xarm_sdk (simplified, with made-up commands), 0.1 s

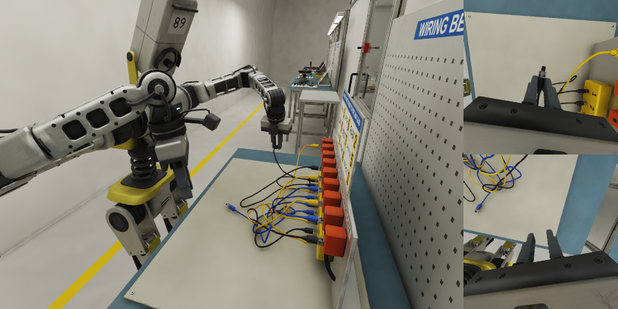R 328 -348 262, 18 7 -98, 42 -91 1, 24. L 439 228 167, 6 27 -96, 98 -19 0, 14. Base. Camera 553 -764 530, -27 88 -38, 95 30 0
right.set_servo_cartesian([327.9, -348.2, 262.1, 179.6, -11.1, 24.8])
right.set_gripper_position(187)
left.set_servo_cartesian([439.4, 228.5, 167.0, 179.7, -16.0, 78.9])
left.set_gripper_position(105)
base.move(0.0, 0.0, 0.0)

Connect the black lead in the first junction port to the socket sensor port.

right.set_servo_cartesian([327.8, -348.1, 262.0, 179.6, -11.1, 24.8])
left.set_servo_cartesian([465.6, 227.8, 178.0, 179.7, -22.8, 59.9])
left.set_gripper_position(2)
